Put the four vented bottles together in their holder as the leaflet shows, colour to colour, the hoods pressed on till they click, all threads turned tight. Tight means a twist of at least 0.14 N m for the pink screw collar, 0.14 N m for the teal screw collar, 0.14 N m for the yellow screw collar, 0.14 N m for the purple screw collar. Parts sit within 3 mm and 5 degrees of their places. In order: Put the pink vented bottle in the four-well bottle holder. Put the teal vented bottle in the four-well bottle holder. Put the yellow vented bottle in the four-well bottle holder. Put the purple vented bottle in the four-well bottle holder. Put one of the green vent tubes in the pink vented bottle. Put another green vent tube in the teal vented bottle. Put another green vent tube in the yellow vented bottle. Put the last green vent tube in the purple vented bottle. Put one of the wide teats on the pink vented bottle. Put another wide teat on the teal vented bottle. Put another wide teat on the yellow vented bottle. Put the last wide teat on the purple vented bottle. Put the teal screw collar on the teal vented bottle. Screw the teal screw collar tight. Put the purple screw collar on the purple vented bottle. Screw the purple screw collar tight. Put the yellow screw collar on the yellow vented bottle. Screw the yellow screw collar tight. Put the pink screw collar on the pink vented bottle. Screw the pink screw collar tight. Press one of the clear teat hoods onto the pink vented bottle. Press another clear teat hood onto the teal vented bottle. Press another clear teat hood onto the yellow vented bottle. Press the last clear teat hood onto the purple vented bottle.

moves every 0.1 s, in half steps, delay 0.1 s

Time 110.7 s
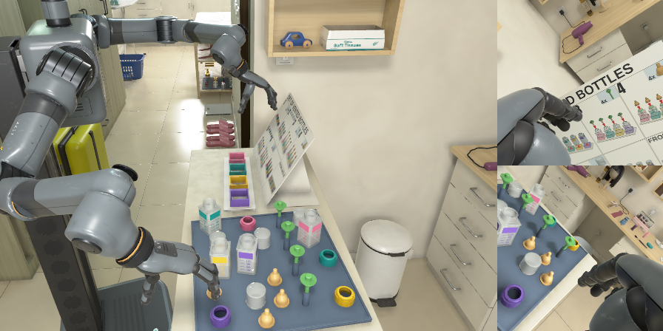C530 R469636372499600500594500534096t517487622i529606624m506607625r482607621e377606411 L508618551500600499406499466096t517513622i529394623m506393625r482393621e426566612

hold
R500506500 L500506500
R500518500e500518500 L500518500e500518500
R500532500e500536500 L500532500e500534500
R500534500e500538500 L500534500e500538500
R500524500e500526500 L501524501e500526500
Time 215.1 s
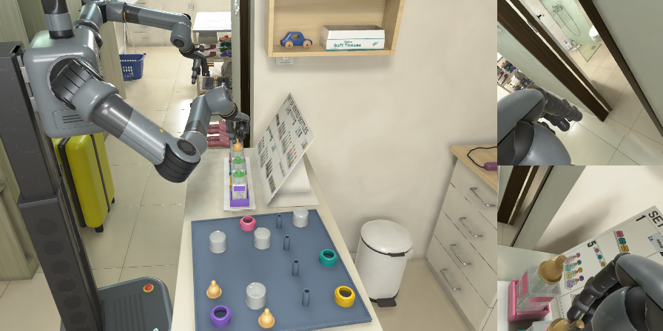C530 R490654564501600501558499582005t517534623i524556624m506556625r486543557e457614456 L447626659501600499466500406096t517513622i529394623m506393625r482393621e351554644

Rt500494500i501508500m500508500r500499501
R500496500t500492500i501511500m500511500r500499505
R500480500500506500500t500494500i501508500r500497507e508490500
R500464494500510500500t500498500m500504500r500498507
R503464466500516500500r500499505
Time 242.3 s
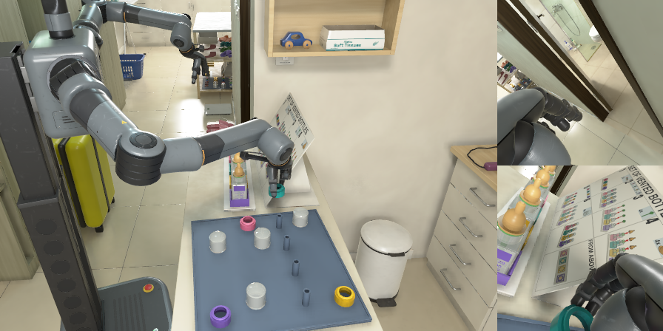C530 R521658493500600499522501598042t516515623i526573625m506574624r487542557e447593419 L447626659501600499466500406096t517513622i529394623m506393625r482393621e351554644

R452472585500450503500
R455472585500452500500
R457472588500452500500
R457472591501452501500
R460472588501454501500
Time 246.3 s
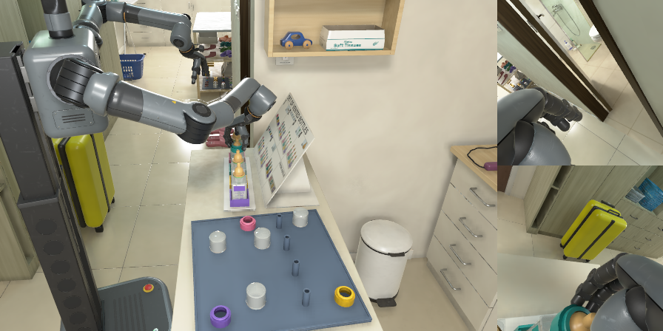C530 R490661564499600497422501562042t516515623i526572625m506574624r486543557e466601481 L447626659501600499466499406096t517513622i529394623m506393625r482393621e351554644

R500508500501592501500
R500508500500590500500
R499508501500586500500
R499508501500582500500
R500508500500582500500
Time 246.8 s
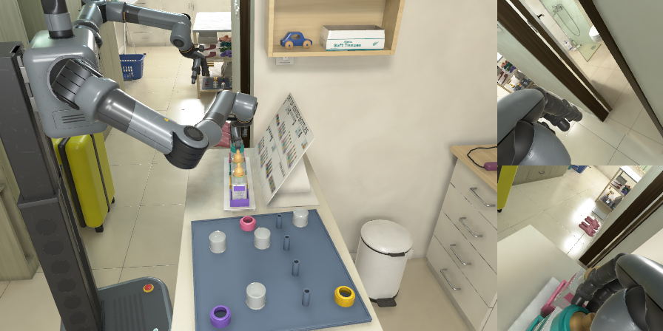C530 R490661564498600498494502600042t516515623i526572624m506574624r486543557e462607461 L447626659501600499466500406096t517513622i529394623m506393625r482393621e351554644

R500508500501584499500
R499508501500588500500
R499508501500592500500
R501508501500594500500
R501508501500596500500e466546555
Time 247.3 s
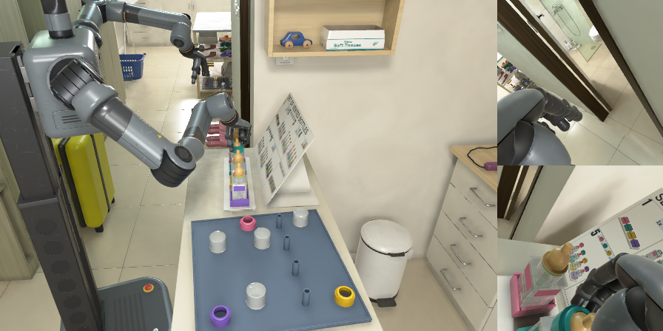C530 R490661565498600500569501572042t516515623i526572624m506574624r486543557e453619459 L447625659501600499466500406096t517513622i529394623m506393625r482393621e351554644

R500508500500594500500e472534566
R501508501499596499500e472528577
R501508501497596500500t504520497e472520589
R500506500499592501500e473512590
R500506500500576500500
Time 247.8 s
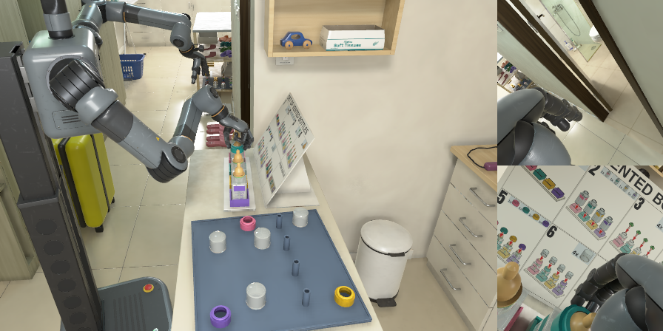C530 R491661565499600502600501491042t516515623i526572624m506574624r486543557e445628477 L447625659501600499466500406096t517513622i529394623m506393625r482393621e351554644

R500508500499554499500
R499506501497528500500
R499506501499510501500
hold
hold
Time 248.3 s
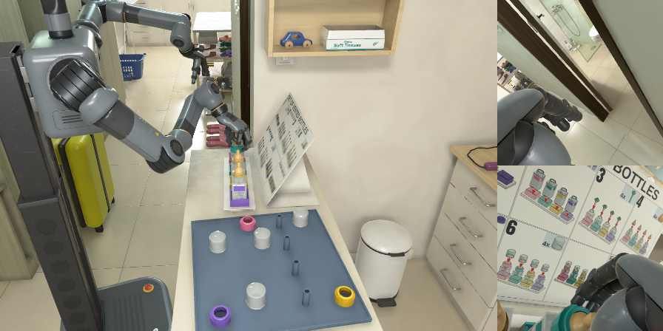C530 R491661565501600501591500459042t517515623i526572625m506574624r486543557e441629489 L447625659501600499466500406096t517513622i529394623m506393625r482393621e351554644

R500504500t502515498i499493499m500493499
R500500500500500500500t501505500i500498500m500498500
Rt500499500i500501500m500501500
Rt500499500i500501500
Rt500498500i500502500m500502500
Rt500498500i500502500m500502500
Rt500495500i501507500m500507500r500499501
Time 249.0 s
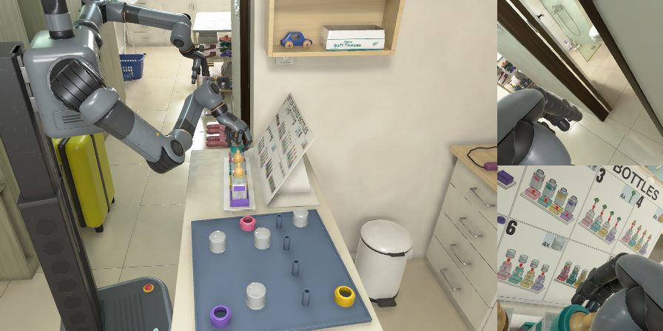C530 R491661565501600501591500459047t516512624i526575625m506576625r486543557e441629489 L447626659501600499466500406096t517513622i529394623m506393625r482393621e351554644

R499500501500496500500t500497500i501508500m500507500r500499505
R496498501500476503500t500499500r500499505
R494496497501452507500t501501500i500502500r500499505
R497496497501428510500r500499505e524496433
R500498497498412513500r500499504
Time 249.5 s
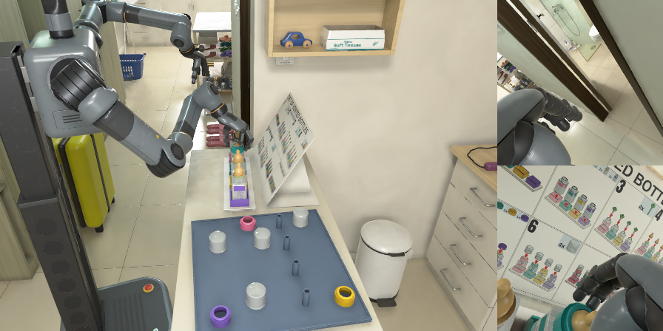C530 R490661565497600501599503484057t517510624i527583625m506583625r487541563e442629484 L447626659501600499466499406096t517513622i529394623m506393625r482393621e351554644

R501498499497404514500r500499503
R501498501496402513500
R500498503496400507500e536464448
R499498501499402504500
R500498497500402503500
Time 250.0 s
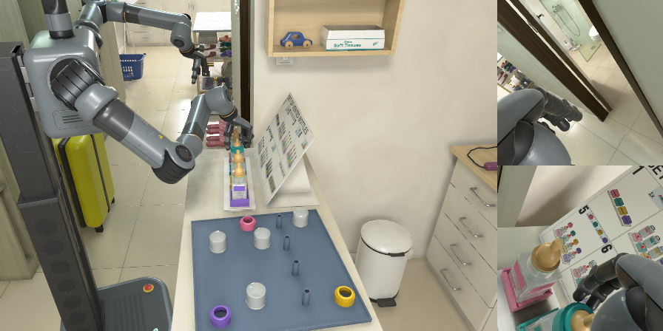C530 R490661564491599489572515568056t517510624i527583625m506583625r487540566e451623468 L447626659501600499466499406096t517513622i529394623m506393625r482393621e351554644

R500498497501402501500
R501498499501402501500
R500498500500404500500
R500500500499404501500
R501500499500404503500
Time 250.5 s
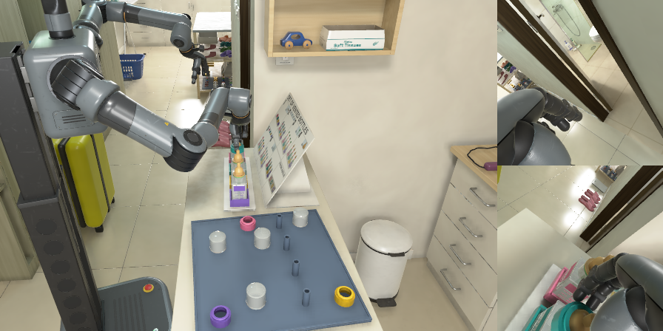C530 R490661564502599485488515598056t517510624i527583625m506583625r487540566e460612464 L447626659501600499466500406096t517513622i529394623m506393625r482393621e351554644

R500498500501402501500
R500498500500402500500
R500498500499402501500
R500498500499406501500
R500498500499422501500
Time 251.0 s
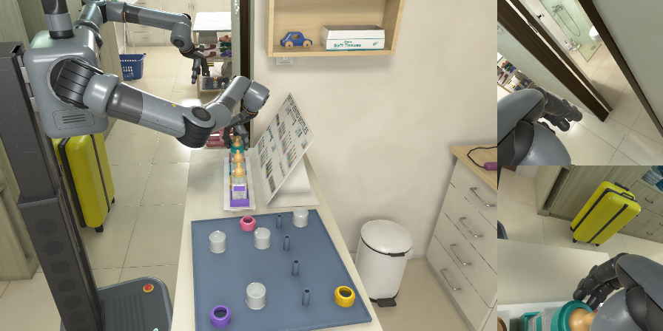C530 R491661564512599493414514549056t517510624i527583625m506583625r487540566e465602480 L447626659501600499466500406096t517513622i529394623m506393625r482393621e351554644

R500498500499444501500
R500498500499470501500
R499500499
hold
hold
